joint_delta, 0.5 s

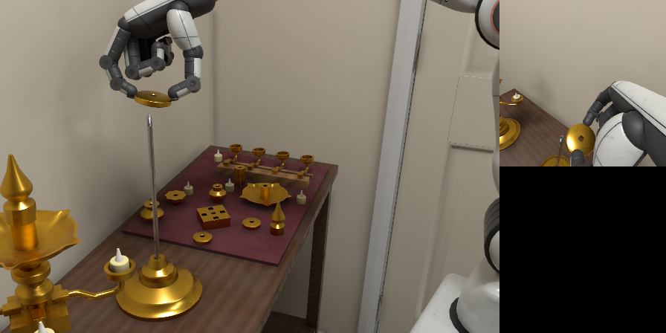R joints -14 7 77 8 78 -37, 589 287 1087, -20 32 -93, 86 51 -1, 29, tips 22 31 160, 23 100 160, 9 64 89, -14 61 80, -31 60 72. Torso joints 306. Base. Camera -2 868 1345, 52 -75 -42, -82 -58 2

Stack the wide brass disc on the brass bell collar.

R441549412374603567485t502521492i503482493m500499500r500500500l501500500 B500500500
